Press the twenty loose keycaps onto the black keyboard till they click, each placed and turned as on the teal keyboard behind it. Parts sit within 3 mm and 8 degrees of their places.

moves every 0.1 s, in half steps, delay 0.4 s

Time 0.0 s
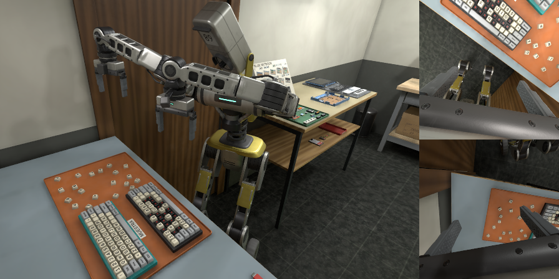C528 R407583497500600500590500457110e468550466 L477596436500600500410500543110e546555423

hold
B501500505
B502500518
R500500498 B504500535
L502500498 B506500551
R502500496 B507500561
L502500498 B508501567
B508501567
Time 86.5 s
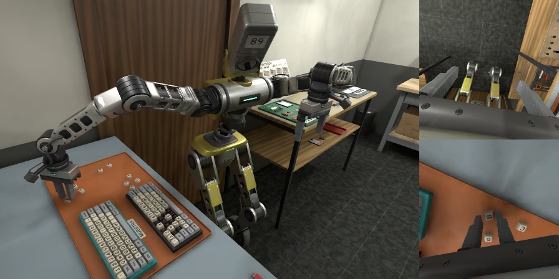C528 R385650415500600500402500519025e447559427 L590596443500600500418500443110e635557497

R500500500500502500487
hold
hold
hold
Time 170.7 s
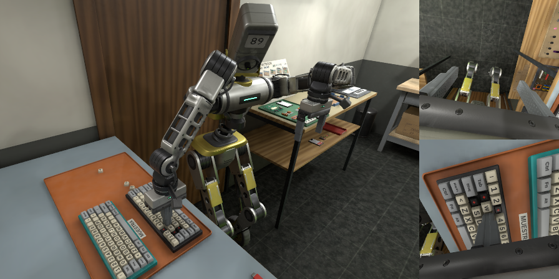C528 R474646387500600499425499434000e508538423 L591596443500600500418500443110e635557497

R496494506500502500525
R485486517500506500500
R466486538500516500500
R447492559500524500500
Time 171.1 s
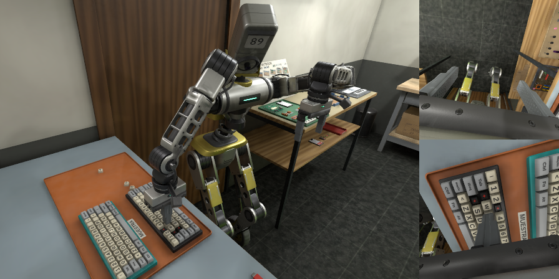C528 R474644387500600500425500434000e509537424 L590596443500600500418500443110e635557497

R436496577500530500500
R430498584500532500500
R425500586502534500500
R423500586502534500500
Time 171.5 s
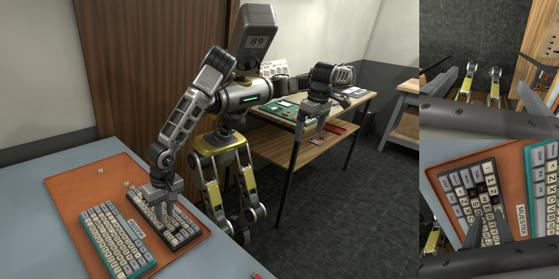C528 R472642390500600500423500437025e507535426 L590596443500600500418500443110e635557497

R425502586500534500500
R427504586500534500500
R432506581502530500500
R440510569502526500500
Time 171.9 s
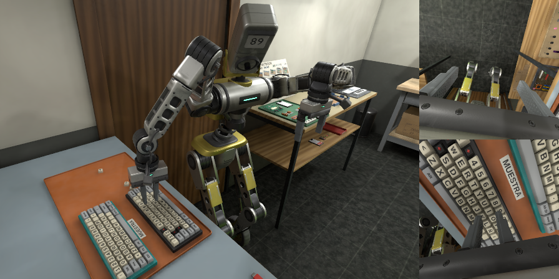C528 R458641406500600499410500455025e496530429 L590596443500600500418500443110e635557497

R459512548500518502500
R477514527500510502500
R489508509
R496504502502502500500
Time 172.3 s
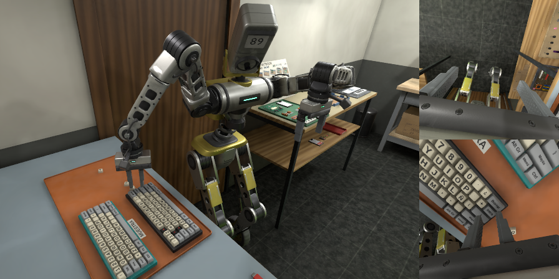C528 R441642427500600500402500482025e481528432 L590596443500600500418500443110e635557497

hold
hold
R502506500
R502514500
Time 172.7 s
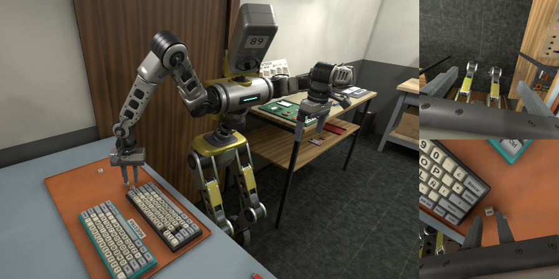C528 R435645434500600500400500491025e473528434 L590596443500600500418500443110e635557497

R500528500
R500538498
R500532498
R500520500
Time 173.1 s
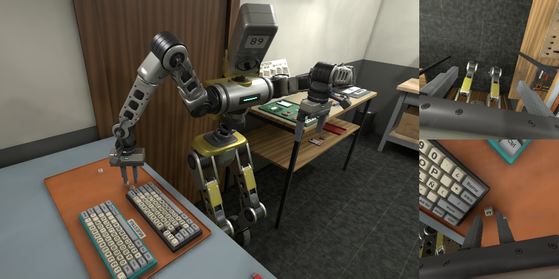C528 R435645434500600500400500491025e473529433 L590596443500600500418500443110e635557497

R500508500
hold
hold
R500500500500502500487
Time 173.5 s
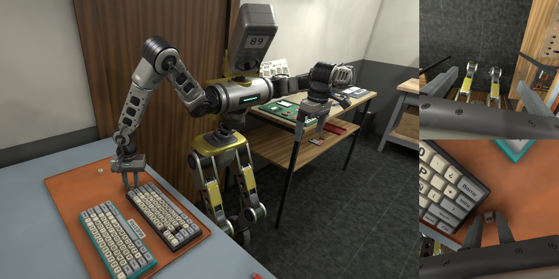C528 R435652434500600501400500491025e467532433 L590596443500600500418500443110e635557497

hold
hold
hold
R500500500500500500493
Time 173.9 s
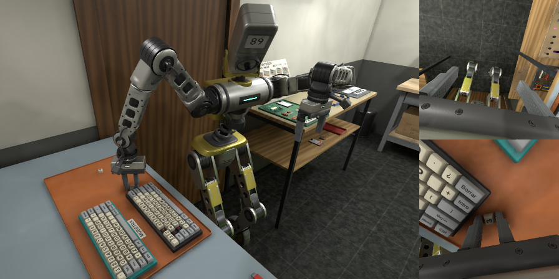C528 R435653434500600500400500491025e466532433 L590596443500600500418500443110e635557497

R500500500500500500504
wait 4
R500466500
R500438500
R504448496500506500500
R511478489500516500500
R519496473500536500500
R530500458500558500500
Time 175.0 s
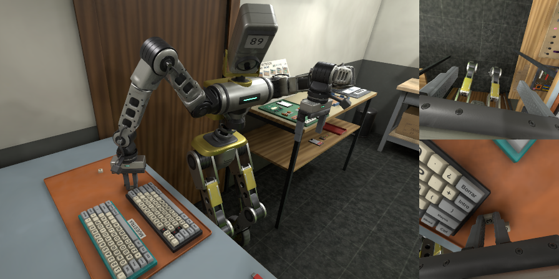C528 R435652434500600500400500492017e469531433 L590596443500600500418500443110e635557497

R539500446500574500500
R543500442500580500500
R543500440498584500500
R543500440498586498500
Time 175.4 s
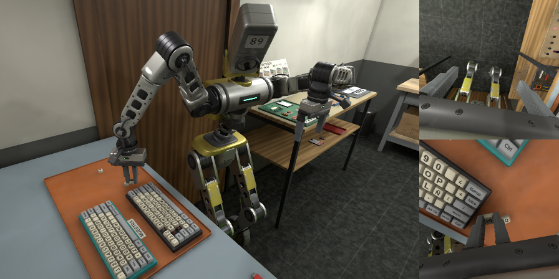C528 R437643431500600500400500506017e479529431 L590596443500600500418500443110e635557497

R545500440500586498500
R545500440500584500500
R543500440500584500500
R543498440500586498500
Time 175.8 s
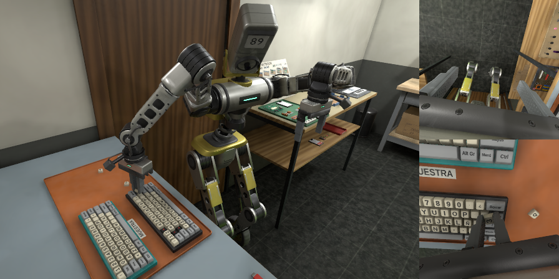C528 R446643419499600500419499559017e495536423 L590596443500600500418500443110e635557497

R543500440500586498500
R545500440500586500500
R545500438498586500500
R543500440498584500500
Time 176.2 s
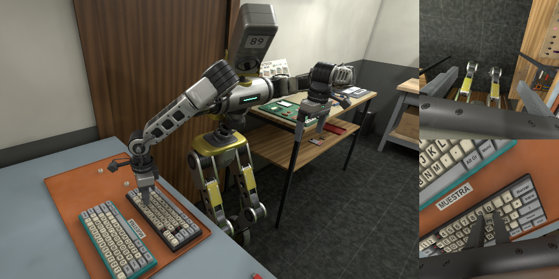C528 R455643406500600500469500595017e511545420 L590596443500600500418500443110e635557497

R539502446500578500500e524528499
R535504452500570500500
R524504467500550500500
R513506481500528500500
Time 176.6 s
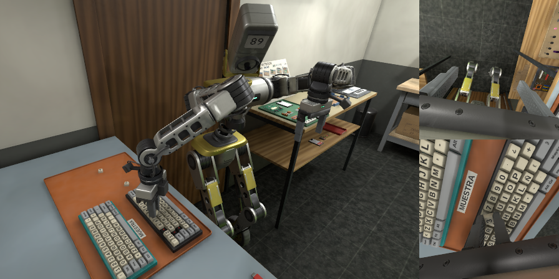C528 R465643393500600500530500595017e522553419 L590596443500600500418500443110e635557497

R504508492
R500510498
R500506500
R500502500
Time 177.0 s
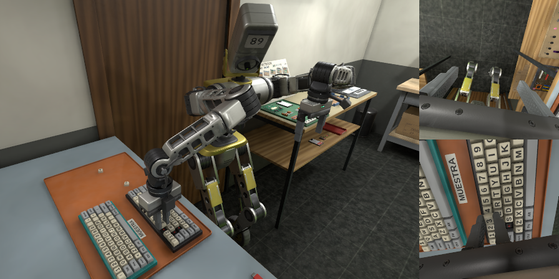C528 R472644383499600500572500570017e527559419 L590596443500600500418500443110e635557497

hold
hold
R500500500500502500510
R500500500500502500505
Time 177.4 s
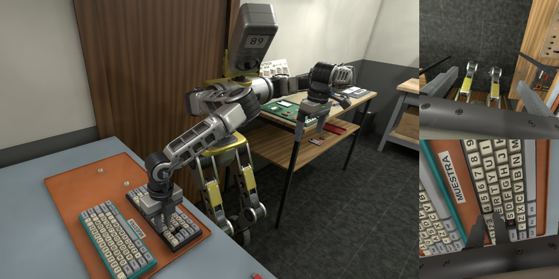C528 R472646382500600500575500566017e527561419 L590596443500600500418500443110e635557497

hold
hold
R500498500
R500494500
R500492500
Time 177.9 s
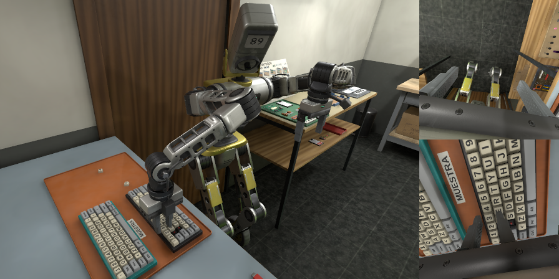C528 R472646382500600500575500566022e527561419 L590596443500600500418500443110e635557497

hold
hold
hold
R500502500500500500478
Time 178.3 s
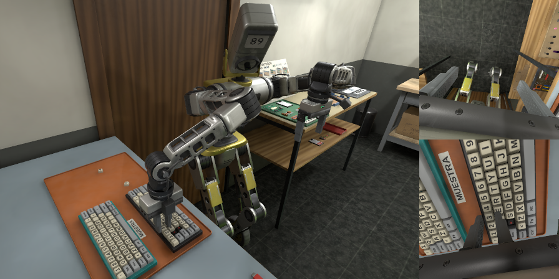C528 R472645382500600500575500566022e527560419 L590596443500600500418500443110e635557497

hold
R500502500
hold
R500504500
R500508500
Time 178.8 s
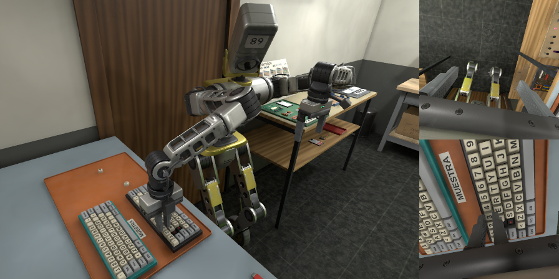C528 R472645382500600500575500566000e527560419 L590596443500600500418500443110e635557497

R500516500
R500522500
R500528500
hold
R500516500
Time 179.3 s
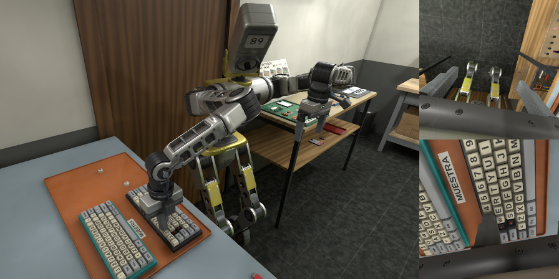C528 R472646382500600500575500566000e527561419 L590596443500600500418500443110e635557497

R500496500
R500486500
hold
hold
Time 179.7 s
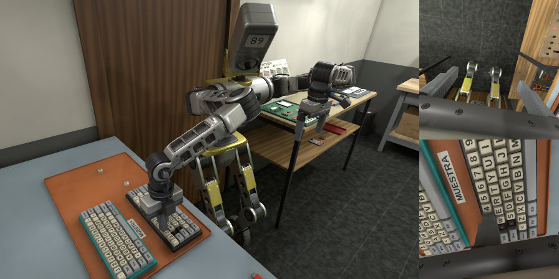C528 R472646382499600499575501566000e527561418 L591596443500600500418500443110e635557497

hold
R500500500
R496496506500498500525
R489488511500494500500
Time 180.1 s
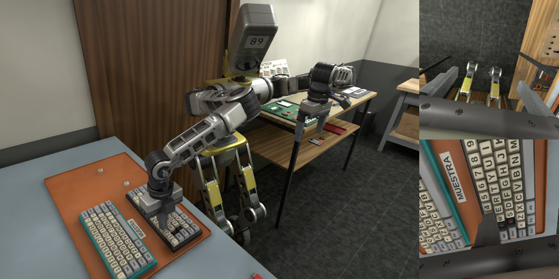C528 R472644382500600500575500566000e527560419 L590596443500600500418500443110e635557497

R472486529500486500500
R449490551500476500500
R428494570500468500500e454466492
R416496582500462500500
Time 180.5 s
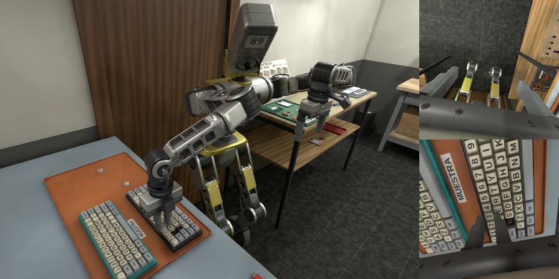C528 R472644383500600500575500567025e527560419 L590596443500600500418500443110e635557497

R411498588500458500500
R409500589500458500500
R409502589500458500500
R411502590500458500500
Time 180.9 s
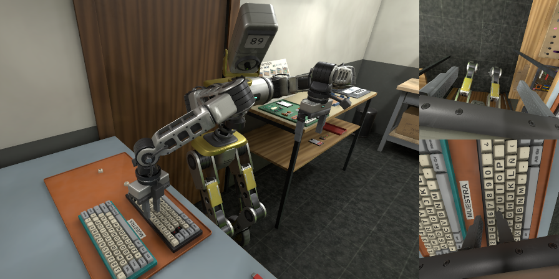C528 R460641394500600500561500580025e522555418 L590596443500600500418500443110e635557497

R411500590500456502500
R411500590500456502500e395484509
R411500590502458502500e393488516
R409500589502458502500e395498521
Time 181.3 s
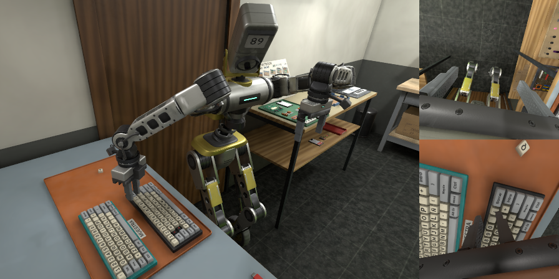C528 R441641414501600500534500594025e504548416 L590596443500600500418500443110e635557497

R409502589500458500500
R411504590500458500500
R416510584500460502500
R422514578500462502500
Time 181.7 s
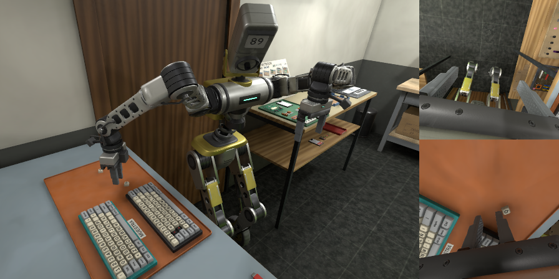C528 R425641431500600500507500600025e482545418 L590596443500600500418500443110e635557497

R439520561500470502500
R462526536500482502500
R481522515500492500500
R494510506
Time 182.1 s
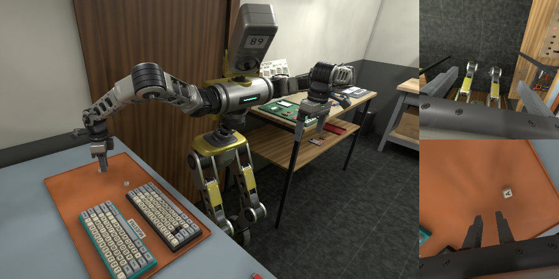C528 R404643452500600500474500597025e460548424 L590596443500600500418500443110e635557497

hold
R500500500500500502500
R500500498
hold
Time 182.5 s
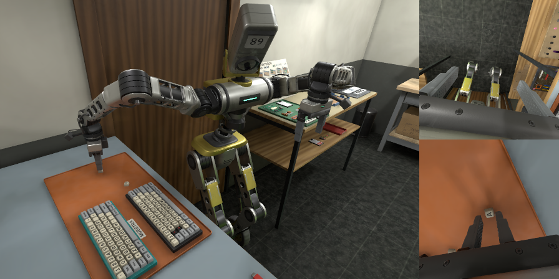C528 R396647459501600500463501593025e449554428 L590596443500600500418500443110e635557497

R500508500
R500522500
R500530500
R500524500
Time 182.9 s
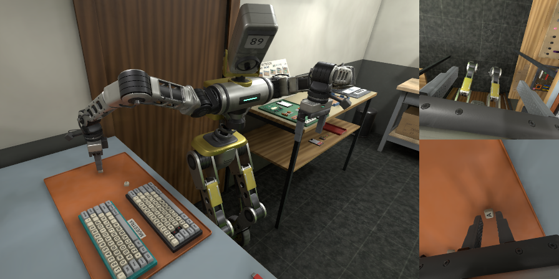C528 R396647459500600500462500593025e449554428 L590596443500600500418500443110e635557497

R500512500
hold
hold
hold
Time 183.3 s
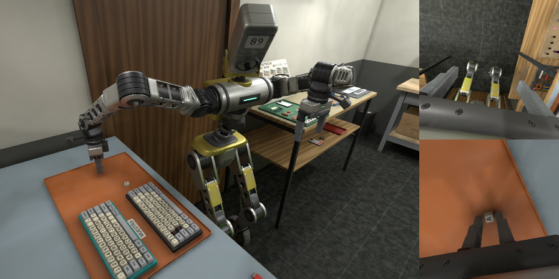C528 R396651459500600500462500593025e447555428 L590596443500600500418500443110e635557497

R500500500500500500487
hold
hold
hold
R500500500500500500493
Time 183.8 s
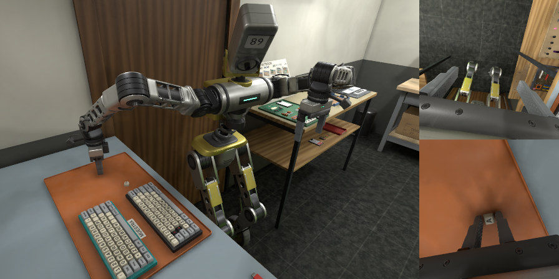C528 R396652459500600500462500593024e447556429 L590596443500600500418500443110e635557497

R500500500500500500504
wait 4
R500484500
R502468498
R508468492502504500500
R519476483502508500500
R546482462500518500500
R571482440500528500500
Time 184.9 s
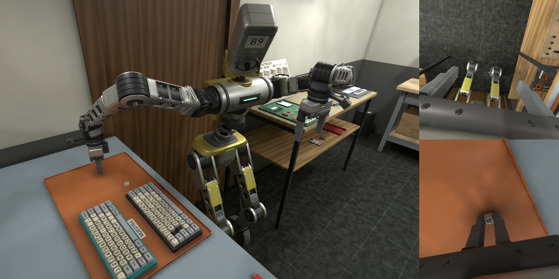C528 R397652459500600500462500593017e447555429 L590596443500600500418500443110e635557497

R590484423500536498500
R599488415500540498500
R603492413500542498500
R603496413500542500500
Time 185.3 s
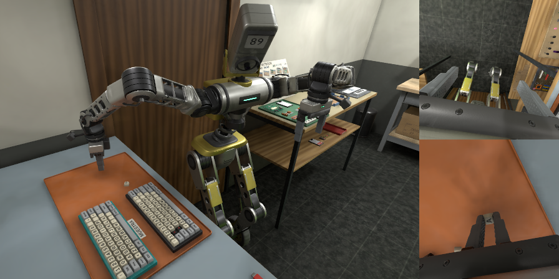C528 R399646456500600500467500594017e454550426 L590596443500600500418500443110e635557497

R603500413498542500500
R603500413498542498500
R603500413498542498500
R603500413500542498500
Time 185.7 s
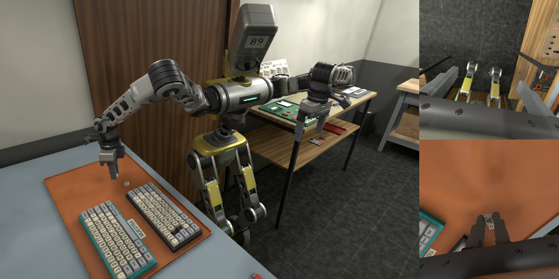C528 R421643437500600501497499600017e476544419 L590596443500600500418500443110e635557497

R603498411500542498500
R601498411500542500500
R601500413498542500500e585524524
R601502415498542498500e571524524
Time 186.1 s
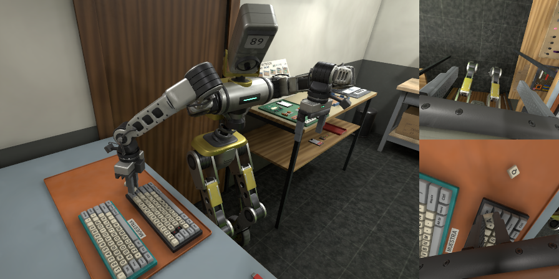C528 R443643419500600500527500596017e502545417 L590596443500600500418500443110e635557497

R594502421500540498500e557528519
R582504430500536498500
R557504451498524500500
R531506474498514500500
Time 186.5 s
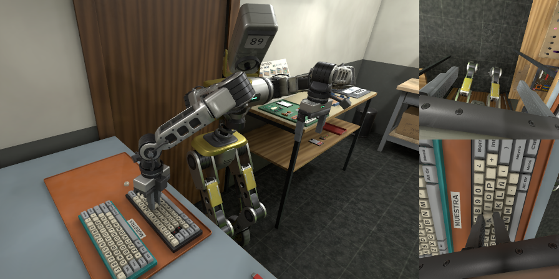C528 R462643402499600501551500586017e524551421 L590596443500600500418500443110e635557497

R513508489
R502510496
hold
R498502500
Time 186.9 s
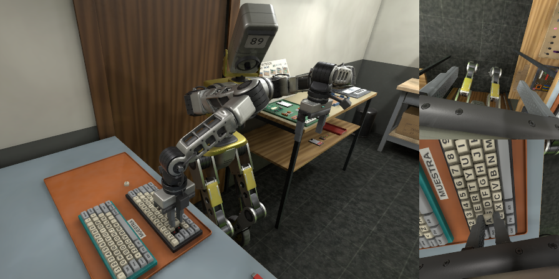C528 R481644386500600500572500569017e534557424 L590596442500600500418500443110e635557497

hold
hold
R500500500500500500510
R500500500500500500505
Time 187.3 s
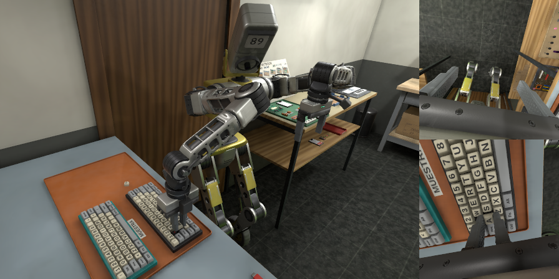C528 R484646384500600500575500566017e534558424 L590596443500600500418500443110e635557497

hold
hold
R500498500
R500494500
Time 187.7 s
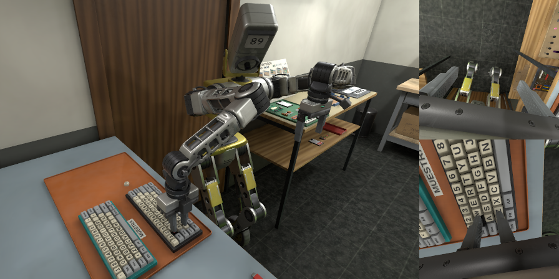C528 R484646384500600500575500566027e534558424 L590596443500600500418500443110e635557497

R500494500
hold
hold
R500500500500500500478
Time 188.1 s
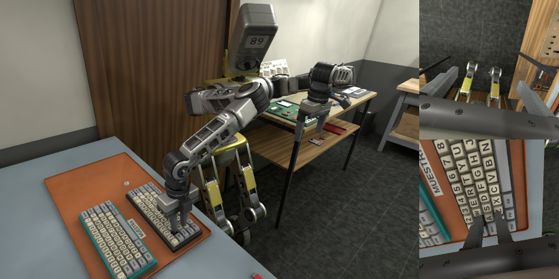C528 R484645384500600500575500566022e534558424 L590596443500600500418500443110e635557497

hold
hold
hold
R500502500
R500506500
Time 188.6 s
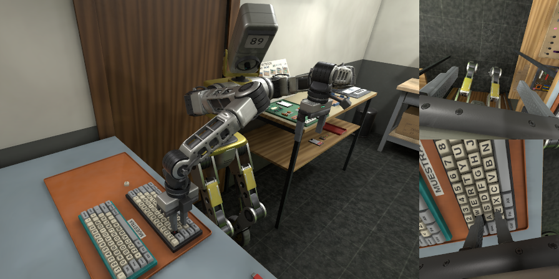C528 R484645384500600500575500566022e534558424 L590596443500600500418500443110e635557497

R500512500
R500520500
R500528500
R500528500
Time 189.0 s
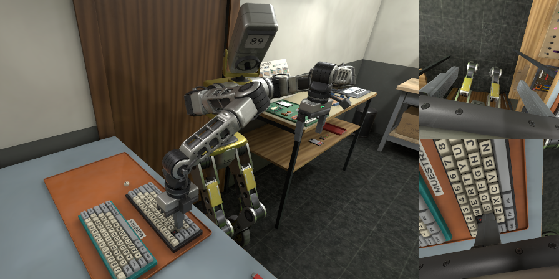C528 R484645384500600500575500566000e534558424 L590596443500600500418500443110e635557497

R500524500
R500508500
R500490500
R500486500
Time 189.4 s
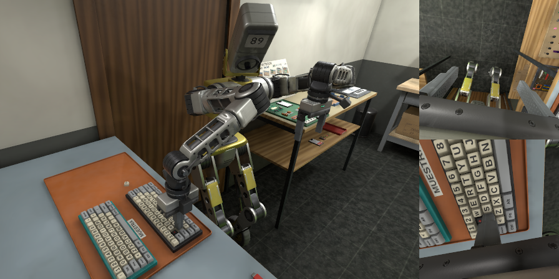C528 R484646384500600499575501566000e534559424 L590596443500600500418500443110e635557497

hold
hold
hold
R494494506500498500525
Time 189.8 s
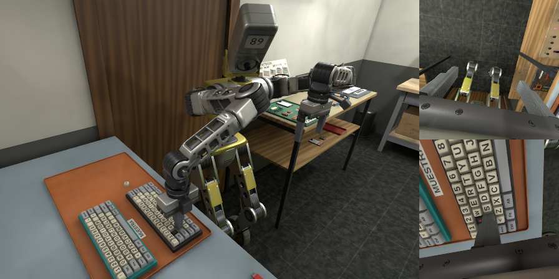C528 R483646384500600500575500566000e534558424 L590596442500600500418500443110e635557497

R483486517500492500500
R460486538500480500500
R439490559500468500500e466466494
R424496576500462500500e450460489
R416498584500458500500e441462485
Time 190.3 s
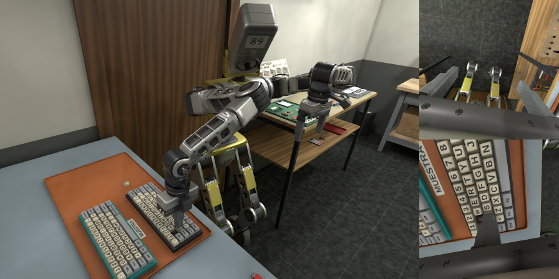C528 R483644384500600500574500567006e534557425 L590596442500600500418500443110e635557497

R413500586500456500500e431466482
R413500586502454502500e421466484
R413500588502454502500e413470485
R411502588500454502500
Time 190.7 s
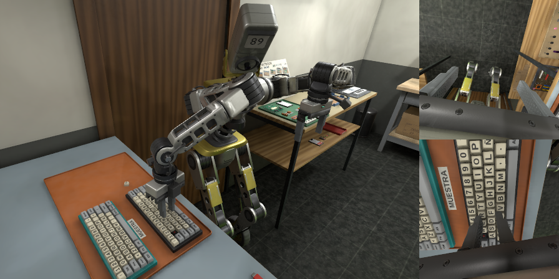C528 R472641396500600500559500580025e528551424 L590596443500600500418500443110e635557497

R411504588500454500500
R414506584500454500500
R422512578500458502500
R430516568500464502500
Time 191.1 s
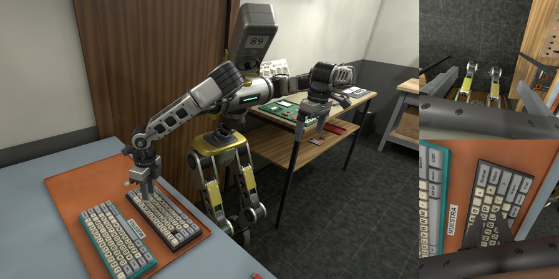C528 R453641414500600500531500595025e511543420 L590596443500600500418500443110e635557497

R451522548502474502500
R473524527502484502500
R489516509
R498506502500498500500
